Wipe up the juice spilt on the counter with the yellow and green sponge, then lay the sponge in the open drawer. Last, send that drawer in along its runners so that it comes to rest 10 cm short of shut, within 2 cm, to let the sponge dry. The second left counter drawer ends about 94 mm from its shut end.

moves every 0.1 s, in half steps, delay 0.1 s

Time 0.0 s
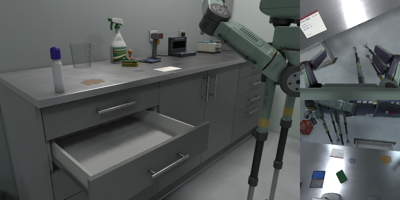C518 R583512567492600506593505536120e563495488

hold
R480502502503496503500
R451506507508488509500
R423512510513482513500
R405514513517478517500
R395516513519476518500
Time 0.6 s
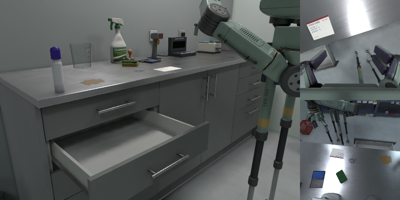C518 R571514569485598511589509545120e561495485

R393516514522476518500
R392516516523476516500
R391514514523476516500
R391514514523476516500e471536479
R393514514526476516500e467550484
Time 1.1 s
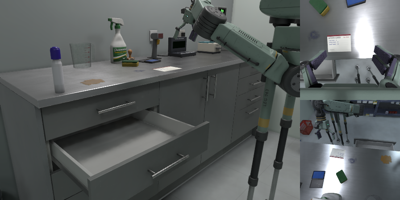C518 R543518572467591524575510565120e556497476

R396516514527478514500e472542480
R396514514527478514500e479530478
R410512512523482513500
R430510510518486509500
R454506506513492506500
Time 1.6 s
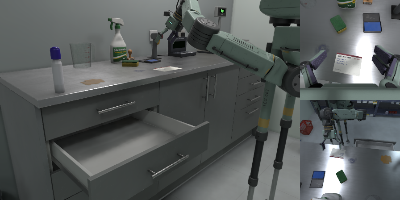C518 R517521576451580534560503580120e549507472

hold
R497500500
hold
R500500500500498500470
R485508506500494500500
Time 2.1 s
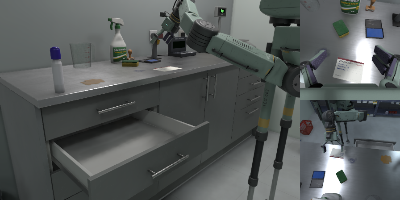C518 R513522576449578537558500581119e548509470

R462518515500486503500
R437530524500478503500
R421534528501472506500
R414538531502468507500
R410540532504466508500
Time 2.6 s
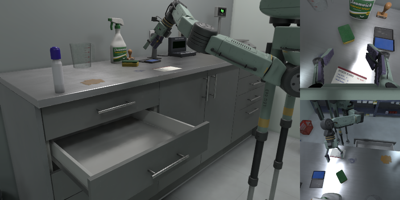C518 R496529582440576525540501592090e551511483

R416538530505470509500
R427534526504474511500
R442530520502480510500
R456530516502488507500
R467532509502494504500
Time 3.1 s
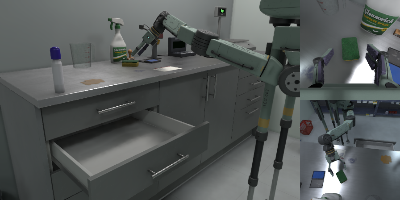C518 R479538588432572514521501598090e557516499

R474534507
R479538506502498501500
R481538505
R487528503
hold
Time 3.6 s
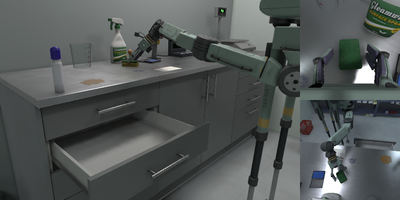C518 R473548590431571513518500598090e559523505

R498502499
hold
R500500500500500500460
R500500500500500500460
R500500500500500500460
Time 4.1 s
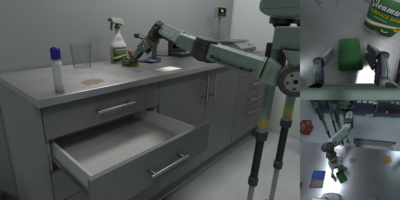C518 R473548589431571513518500598089e559523505

R500500500500500500462
hold
hold
hold
hold
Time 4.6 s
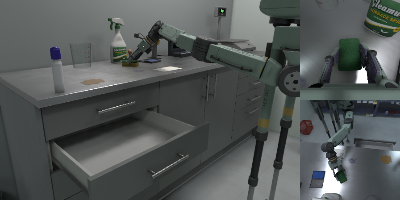C518 R473548589431571513518500598051e559523505

hold
R498484493
R492458481
R487446462500502500500
R483452445500504500500
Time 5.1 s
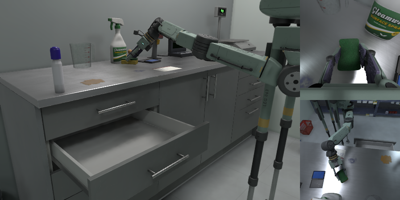C518 R472542587431571513518500598050e559521504

R473468425500506500500
R470488409498508499500
R466498396498510499500
R467500394501510498500
R466500390501510498500
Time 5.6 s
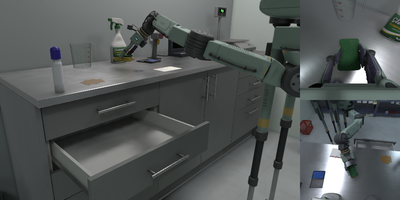C518 R464537562432571518526500597050e546517473

R466502390500512497500e477512389
R464502391498512499500e485516395
R465500394500510500500
R466500396500510500500
R466500393500510500500
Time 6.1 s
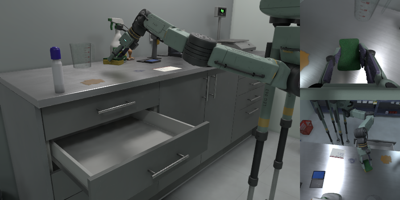C518 R456537536434571524535500594050e542519450

R466502398500510500500
R471502412500510500500
R478506428500508500500
R483514445
R487526459500502500500
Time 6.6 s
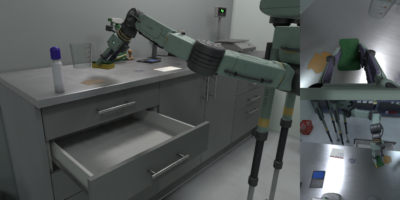C518 R448538511436571530543500590050e544524429

R490536468
R492542475
R492542481
R497530487
R498514493
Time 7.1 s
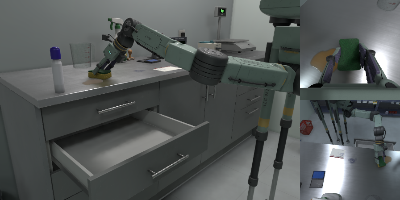C518 R446547505436571531543500590050e545529424

hold
hold
R498502496
R489502478
R478502457
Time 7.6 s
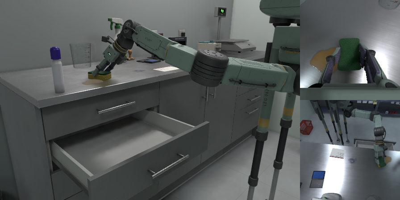C518 R446548504436571531543500590050e545530422

R473502445
R473502445
R473502445
R474502446
R473502445
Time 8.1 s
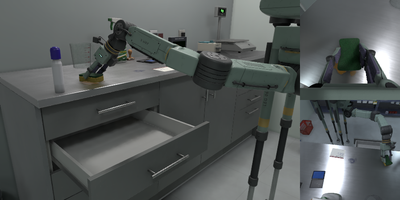C518 R439548491436571531543500590050e546531419

R474500446
R473500447
R476500447
R493502448
R514502457
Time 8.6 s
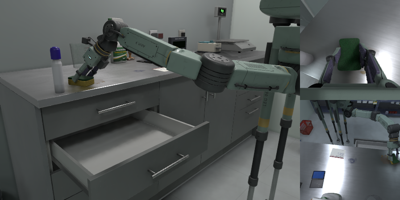C518 R433548475436571531543500590050e548532414

R532502480
R541502507
R538502533e503504490
R529500549
R526502557
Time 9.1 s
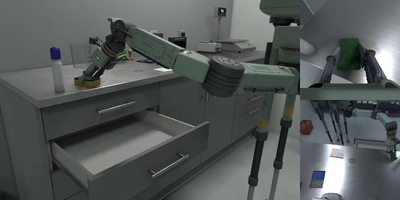C518 R441548477436570530543500590050e551533408

R526502554
R527502555
R526500557
R526500557
R526500554
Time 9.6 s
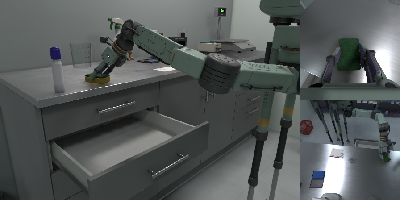C518 R448548491436571530543500590050e549531411

R524502550
R522502546
R515502530
hold
hold
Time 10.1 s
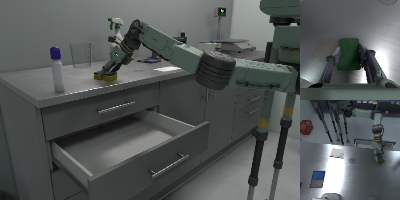C518 R453548502436571530543500590050e548530416

R509476489
R521454474500498500500
R541450449500488497500
R558466431498478496500
R566486422498470496500
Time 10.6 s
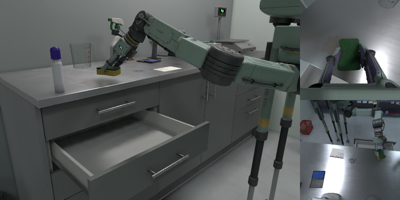C518 R460540494435571527538500593050e551526411

R569496417500466497500
R571500416498464499500
R568502419498466499500e546490447
R564512423500464500500
R558526428500462500500
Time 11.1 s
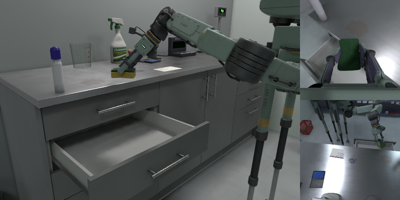C518 R478539473431572506508500600050e563520395

R545546444500462500500
R534566458500462500500
R519588474498464499500
R511602483498466499500
R506604489500474500500
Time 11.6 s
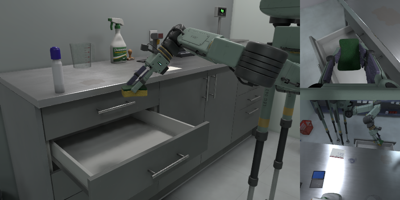C518 R487556461432571483475500597050e567522390

R506608492499480502500
R504608495499486502500
R501606498500492500500
R501604498
R501604498
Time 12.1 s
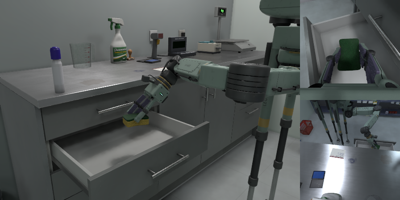C518 R488587459435571473462500592050e562536392

R500604500
R500594500
R502572501
R502552501
R500542500
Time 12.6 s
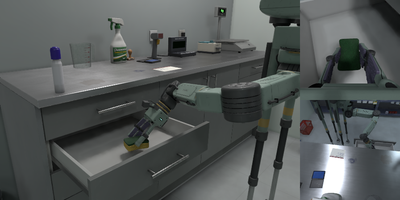C518 R488609460435571473462500592050e560548393

R500534500
R500520500
R500506500
hold
hold
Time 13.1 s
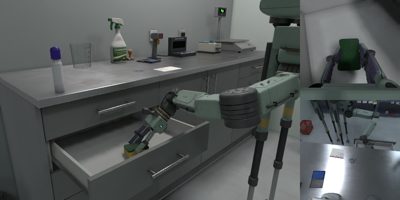C518 R488614460435571473462500592050e560550394

R501500498500500500527
hold
hold
hold
hold
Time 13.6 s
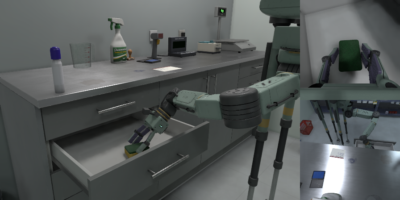C518 R488614459435571473462500592068e560550393

hold
R503482503
R509454505e501470496
R514426496503498500460e510456485
R510410478510492500460
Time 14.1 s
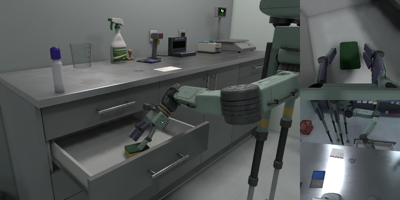C518 R490605460435571474462499592076e561545392

R510404456516486503460
R512410438520484504460
R522434425522484502460
R533460411522484502460
R542482403520486504460
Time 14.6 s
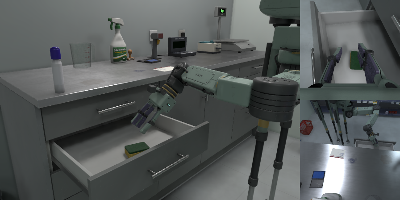C518 R494586445436574477451484586040e573540381

R547494397517486504464
R549500401517486501500e618518443
R548502402517486501500
R544518410519484502500
R535548428520484504500
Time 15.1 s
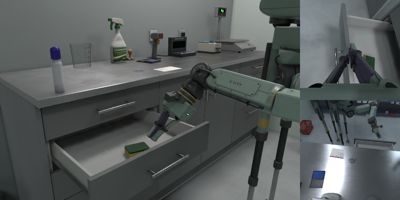C518 R507585419437575482441469575000e603545365

R520564457517486501500
R507564482513490500500
R498548499507494501500
R499524502
hold
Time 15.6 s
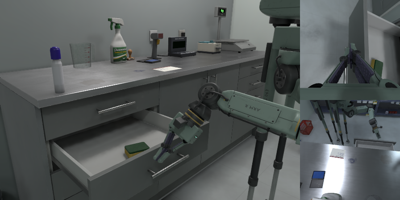C518 R510599411437577485435459565000e618559363

hold
hold
R483500515
R469500529
R466502532
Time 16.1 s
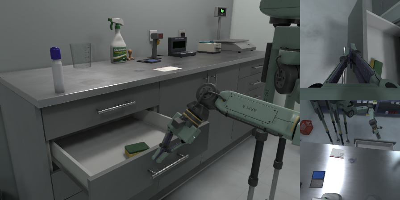C518 R507599414437577485435460565000e613560364

R469500529e454498509
R463500539504500501500e449498513
R450500552507502501500
R443500562509504502500
R443500562509504502500
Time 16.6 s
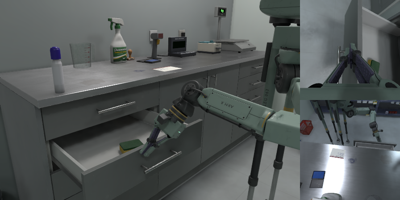C518 R498599424438577488435458564000e602559367

R444502563509504502500
R448502558509504502500
R450502555509504502500
R457500547506502502500e452498528
R462500541506502502500
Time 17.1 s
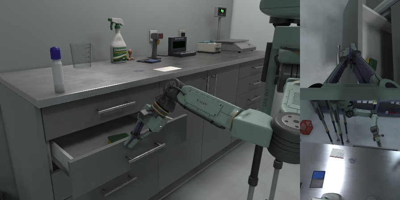C518 R483599440437577495438453562000e582562376

R465500536506502502500
R471500533504502501500
R473500530504502501500
R476500527504502501500
R478500524
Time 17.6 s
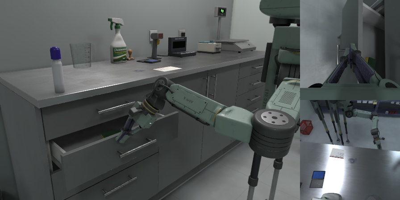C518 R475600447436577499439450561000e576562381

R484500520504500501500
R486500517
R486502514
R487502513502502501500
R492502509
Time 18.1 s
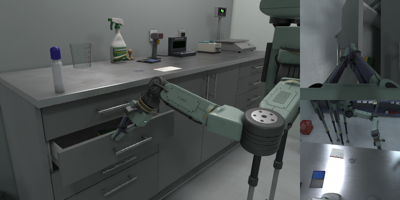C518 R471600452436577501439448560000e572563385

R497500503
hold
hold
R517488483
R535476464500500500540
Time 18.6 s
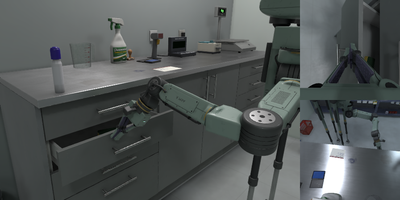C518 R472599451436577502440448561000e572563384

R546458450500500500540
R550446448500500500540
R549436449500500500540e551466459
R543438453501500498540
R537448458500500497540
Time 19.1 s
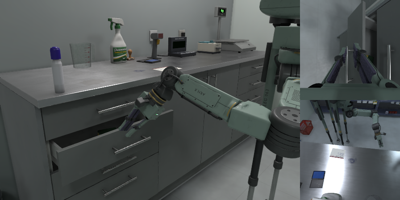C518 R484585439435576502440447560027e585557374

R528462469498500499540
R515480484498500499540
R505492494500500500540
R500500500500500500540
R500500500500498500540
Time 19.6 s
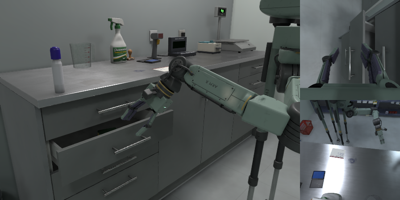C518 R488580434436576502440448561067e589555371

R500500500500498500540
R500500500500500500539
hold
hold
hold
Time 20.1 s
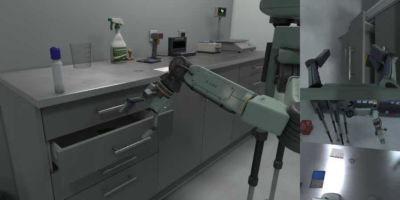C518 R488580435436577502440448560111e589555371

hold
hold
hold
hold
hold
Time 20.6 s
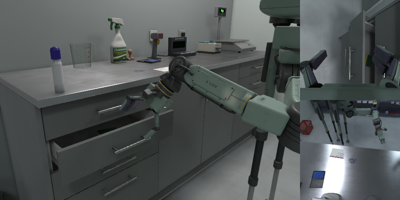C518 R488580435436577502440448560120e589555371

hold
hold
hold
hold
hold
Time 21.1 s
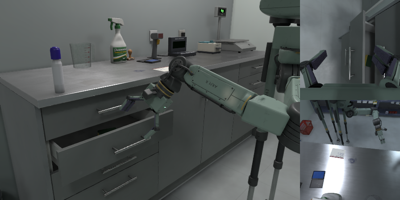C518 R488580435436577502440448560120e589555371

hold
hold
hold
hold
hold
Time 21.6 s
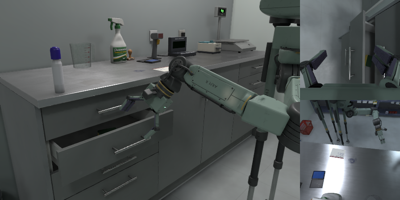C518 R488580435436577502440448560120e589555371

done
